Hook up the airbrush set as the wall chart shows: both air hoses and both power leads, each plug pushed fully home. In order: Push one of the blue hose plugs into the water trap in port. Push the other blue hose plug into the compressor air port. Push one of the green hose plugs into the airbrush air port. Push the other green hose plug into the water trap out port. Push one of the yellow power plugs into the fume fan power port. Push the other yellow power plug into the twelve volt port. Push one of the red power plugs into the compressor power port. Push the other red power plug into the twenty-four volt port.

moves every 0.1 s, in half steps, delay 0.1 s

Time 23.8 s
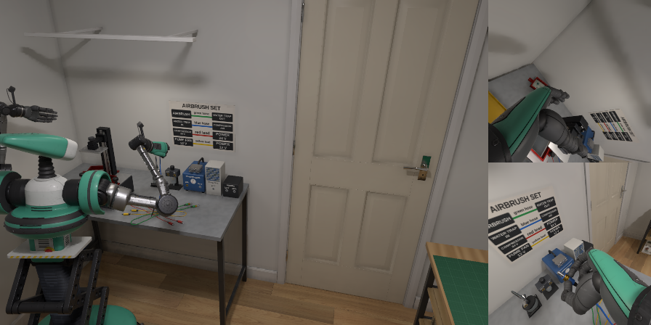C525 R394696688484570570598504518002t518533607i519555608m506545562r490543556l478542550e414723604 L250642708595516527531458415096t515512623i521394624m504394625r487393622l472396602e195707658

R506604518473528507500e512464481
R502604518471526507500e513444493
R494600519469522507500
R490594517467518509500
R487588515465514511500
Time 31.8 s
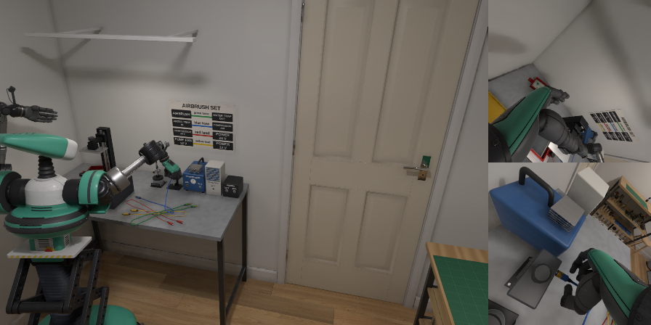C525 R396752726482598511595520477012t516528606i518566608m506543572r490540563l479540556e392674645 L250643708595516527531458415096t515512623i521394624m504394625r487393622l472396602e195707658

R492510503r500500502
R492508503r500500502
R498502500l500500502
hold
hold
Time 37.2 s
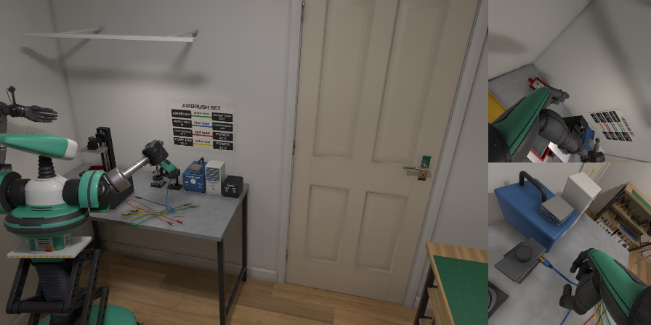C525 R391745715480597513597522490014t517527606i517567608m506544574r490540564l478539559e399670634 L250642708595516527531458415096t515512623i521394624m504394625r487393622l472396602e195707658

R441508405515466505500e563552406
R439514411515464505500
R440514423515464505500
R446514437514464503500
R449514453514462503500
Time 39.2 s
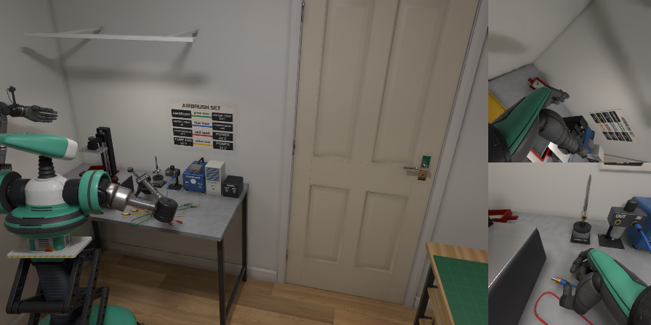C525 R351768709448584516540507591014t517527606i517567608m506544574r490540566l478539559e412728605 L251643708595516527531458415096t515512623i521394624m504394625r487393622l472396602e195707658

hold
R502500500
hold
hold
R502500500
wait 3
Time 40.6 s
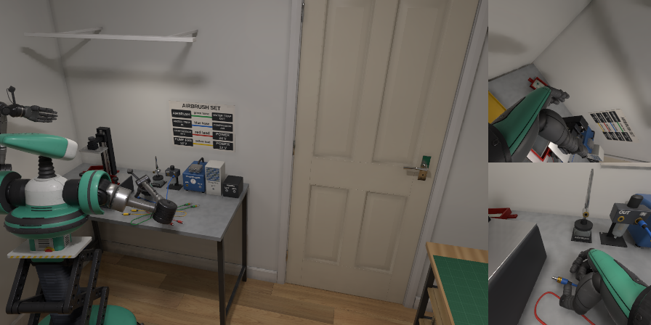C525 R351770709448584517540507591014t517527606i517567608m506544574r490540566l478539559e410731605 L250642708595516527531458415096t515512623i521394624m504394625r487393622l472396602e195707658

R492506501
R492508501
R492508503
R494508503500502500500
R496508502
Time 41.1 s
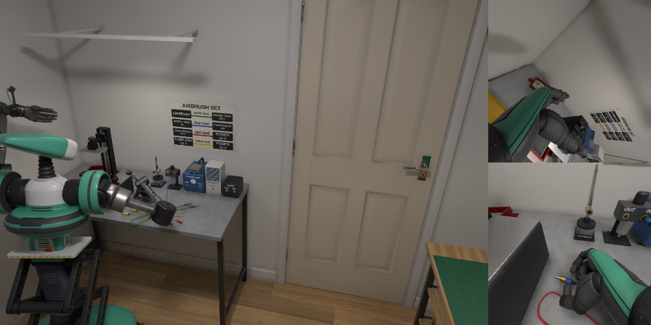C525 R349772710448584517540507591014t517527606i517567608m506544574r490540566l478539559e409734606 L250642708595516527531458415096t515512623i521394624m504394625r487393622l472396602e195707658

R496508500
R496508500
R496508500
R498510500
R498510500
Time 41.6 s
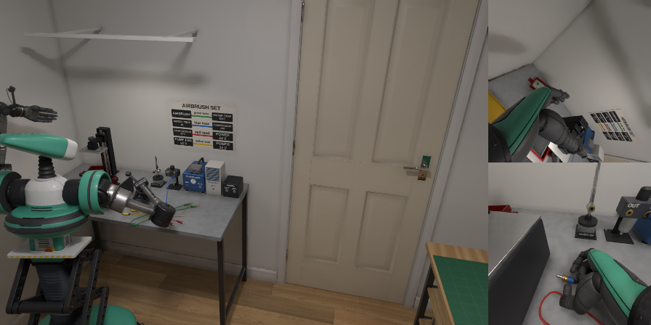C525 R348775710448584517541507591014t517527606i517567608m506544574r490540566l478539559e407736607 L250642708595516527531458415096t515512623i521394624m504394625r487393622l472396602e195707658

R498510500
R498510500
R500510500
R500510500
R500498500
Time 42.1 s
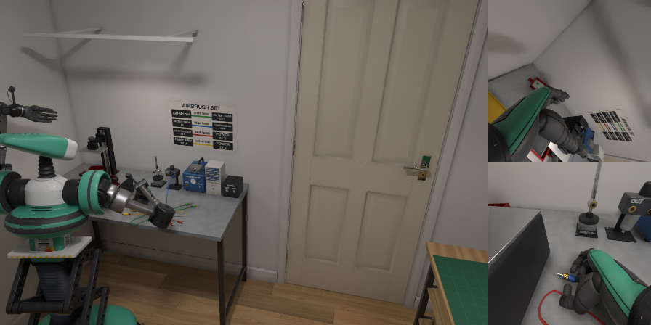C525 R347777710448584517541507591014t517527606i517567608m506544574r490540566l478539559e407738606 L250642708595516527531458415096t515512623i521394624m504394625r487393622l472396602e195707658

Rr500500501
R500500500
hold
hold
hold
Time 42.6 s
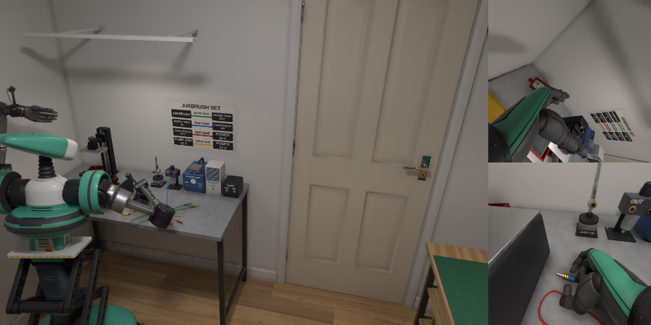C525 R347777710448584517541507591014t517527606i517567608m506544574r490540566l478539559e407738606 L250643708595516527531458415096t515512623i521394624m504394625r487393622l472396602e195707658

hold
hold
Rt500505500i500495500
hold
hold
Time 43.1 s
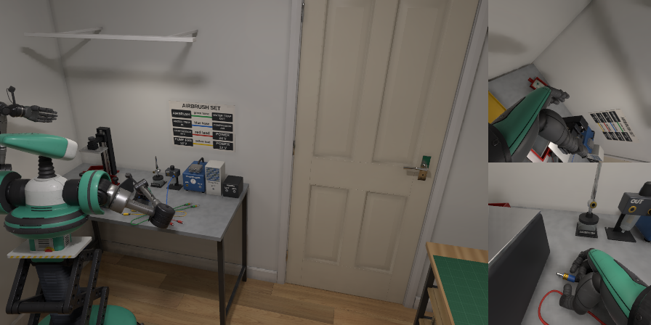C525 R347777710448584517541507591013t517527606i517566608m506544574r490540566l478539559e407738606 L250642708595516527531458415096t515512623i521394624m504394625r487393622l472396602e195707658

Rt500502500i500495500
Ri500495500
Rt500502500i500495500
Rt500503500i501495500
Rt500504500i500499500
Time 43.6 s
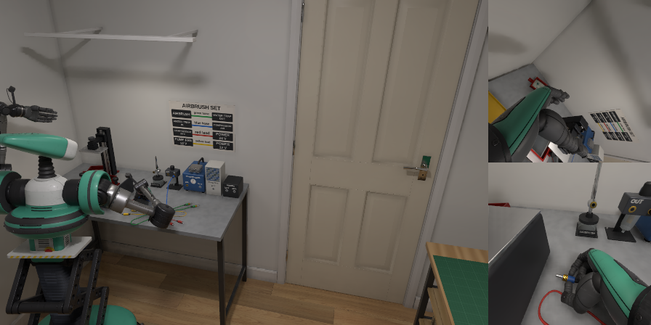C525 R347777710448584517541507591004t517532606i518558608m507544574r490540566l478539559e407737606 L250642708595516527531458415096t515512623i521394624m504394625r487393622l472396602e195707658

Rt501502499i501497498r500500499
Rt501506497i501493496m500500497r500500497l501501498
hold
Ri501493497m500500497r500500497l501501497
R500502500t500506497m500500497r500500497
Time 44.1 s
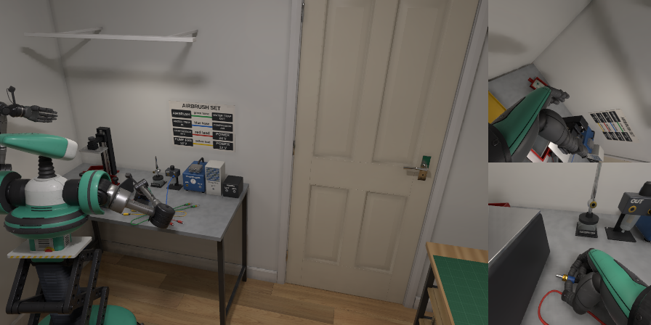C525 R348777710448584517541507591001t518534606i519556608m507544572r490540564l479540558e407738606 L250642708595516527531458415096t515512623i521394624m504394625r487393622l472396602e195707658

Rm500500497r500500497l500500498
Rm500500497r500500497l500500498
Rt501508496i502492496m500500497r500500497l500500498
Rt501509496i502491496m500500497l500501498
Rt501510495i502490495m500500497r500501497l500501498
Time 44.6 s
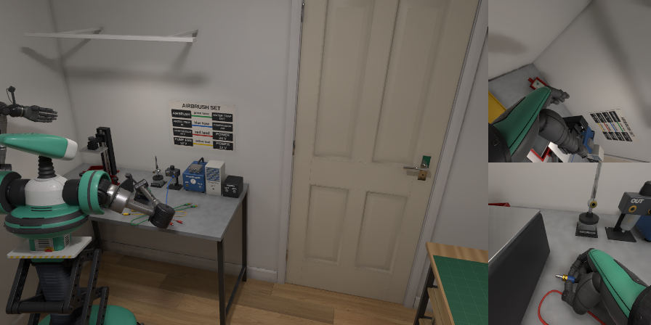C525 R347777710448584517541507591001t518534606i519556608m507544567r490540560l479540554e407738606 L250642708595516527531458415096t515512623i521394624m504394625r487393622l472396602e195707658

R500502500m500500497l500501498
Rl500501498
Rm500501498r500501499
hold
hold
R504474500500504500500r499501499
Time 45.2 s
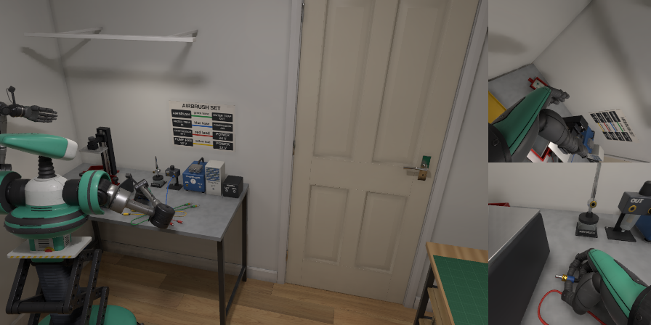C525 R348777710448584517541507591002t518534606i520556608m507545563r490542557l478542551e407738606 L250642708595516527531458415096t515512623i521394624m504394625r487393622l472396602e195707658

R510446499500508500500
R522420498500518500500
R534408495500526498500t501509496i500491495r500501499
R546406496500532498500t501508496i500492495
R552412495500534498500t501509495i500491494
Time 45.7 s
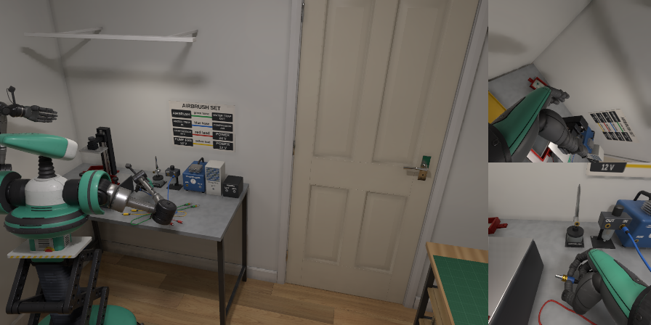C525 R353760710452584525554506584002t518534607i519556609m507545563r490543556l478542551e409733607 L250642708595516527531458415096t515512623i521394624m504394625r487393622l472396602e195707658

R556424495500536498500t501510495i502490494e514462503
R558432494500536498500
R558442496500538498500
R556452497500538498500
R556464497500538498500
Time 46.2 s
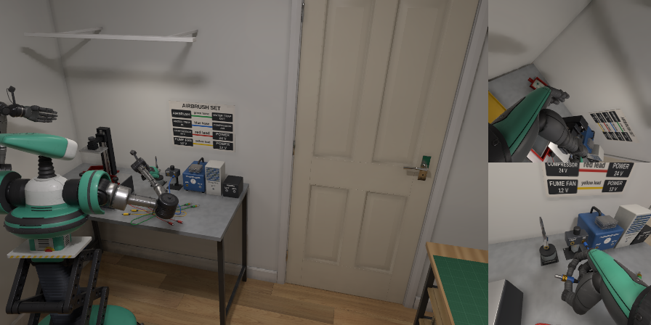C525 R368742709463584539579505562002t518534607i522556609m507545563r490543556l478542551e413724607 L250642708595516527531458415096t515512623i521394624m504394625r487393622l472396602e195707658

R556476497498538498500
R554486497498538498500
R552494497500536496500
R552506497500536496500
R554516497500538498500t501509495i498491494
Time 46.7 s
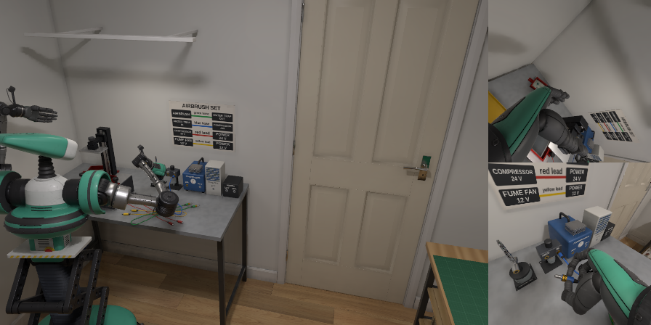C525 R383737709480585548595504532002t518534607i522556609m507545563r490543556l478542551e413723609 L250642708595516527531458415096t515512623i521394624m504394625r487393622l472396602e195707658

R554526499500538498500t501506497i498494496e497506506
R554536499500538498500t501505498i499495497
R554546499500536496500
R554558499500536498500r500500501
R554568501500538498500
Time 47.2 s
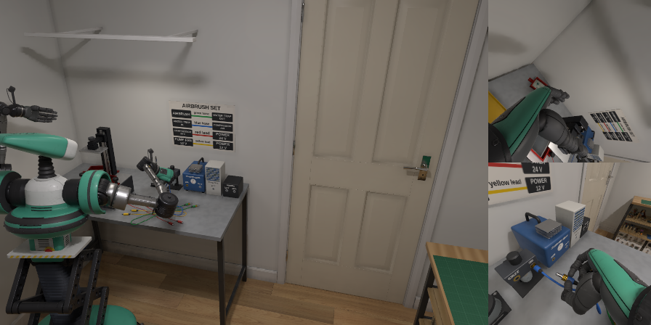C525 R398747709499585552600502499002t518534607i519556609m507545563r490543556l478542551e412726611 L250642708595516527531458415096t515512623i521394624m504394625r487393622l472396602e195707658

R555572507500538498500t500505497
R552570523500534498500
R548566538500530498500t500506497i501494497
R534550541500522498500t500508496i501492496r500500499
R520532538500512498500t500509496i502491495
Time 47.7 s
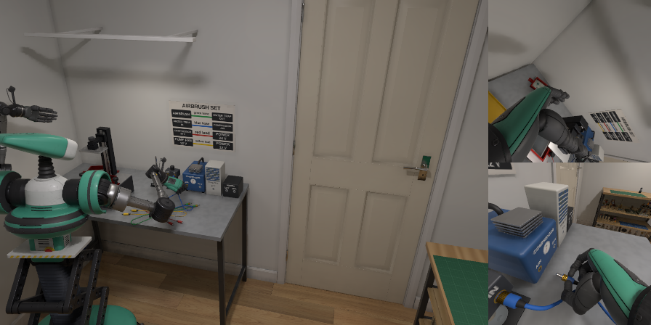C525 R413766715516586549595501468002t518534607i518556609m507545563r490543556l478542551e404737618 L250643708595516527531458415096t515512623i521394624m504394625r487393622l472396602e195707658

R508512523t500510495
Rt500511495i502490494
Rt501509496i501491495
Rt500506497i500494496
R500500500i500494497
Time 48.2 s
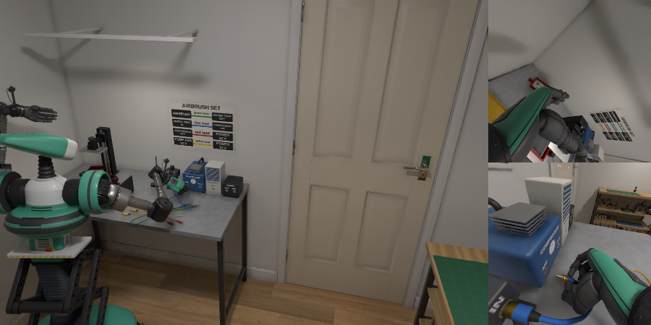C525 R414767717517585549594500466002t518534607i519556609m507545563r490543556l478542551e402738621 L250642708595516527531458415096t515512623i521394624m504394625r487393622l472396602e195707658

hold
Rm500500501
hold
R500498500
R502498504500498500500
